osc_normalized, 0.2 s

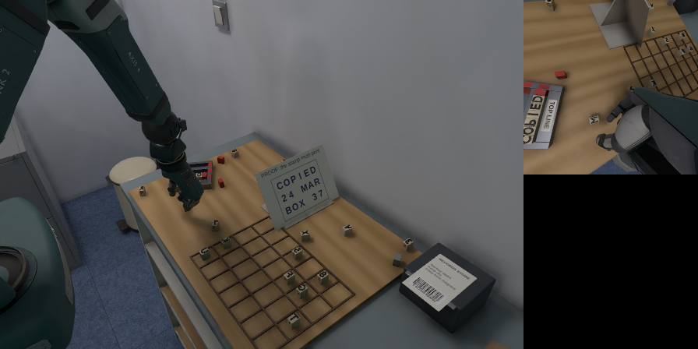R 422 260 68, -20 58 -79, 38 -70 -61, 17, tips 15 25 124, 15 69 126, 7 44 74. Base. Camera 207 -482 655, 43 69 -58, 82 -57 -6

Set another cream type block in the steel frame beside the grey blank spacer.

[0.019, 0.016, 0.001, -0.293, 0.395, -0.268, 0.66, 0.000, 0.000, 0.000, 0.000, 0.000, 0.000, 0.000, 0.000, 0.000, 0.000, 0.000, 0.000]
